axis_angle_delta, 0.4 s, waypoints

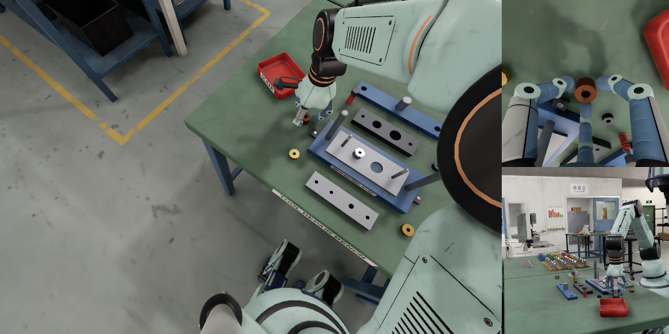R 398 343 21, 0 0 -100, 100 1 0, 36, tips 0 -26 146, 22 13 146, -23 14 146. Base. Camera 25 245 534, 28 23 -93, 62 -78 0

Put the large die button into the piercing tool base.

position: 0.0 0.0 1.6; gripper: 4.0; thumb: 0.0 -0.2 0.0; index: 0.3 0.1 0.0; middle: -0.2 0.1 0.0
base: 0.0 0.0 0.0
